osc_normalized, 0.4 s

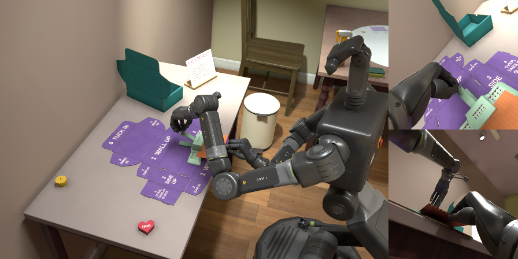R 459 115 831, 97 20 -16, 17 -5 98, 0, tips 15 42 126, 16 54 126, 6 45 63, -10 43 56, -22 42 51. L 628 167 893, 9 -1 -100, -99 9 -9, 0, tips 15 -41 124, 21 -51 126, 4 -50 125, -13 -51 122, -27 -53 109. Base. Camera -39 1136 1861, 41 -65 -64, -84 -55 2

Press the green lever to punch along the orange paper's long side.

[0.052, 0.057, -0.003, 0.006, 0.029, 0.011, 1.00, 0.000, 0.000, 0.000, 0.000, 0.000, 0.000, 0.000, 0.000, 0.000, 0.000, 0.000, 0.000, 0.000, 0.000, 0.000, 0.000, 0.002, 0.000, 0.000, 0.000, 0.000, 1.00, 0.000, 0.000, 0.000, 0.000, 0.000, 0.000, 0.000, 0.000, 0.000, 0.000, 0.000, 0.000, 0.000, 0.000, 0.000, 0.000, 0.000, 0.000]
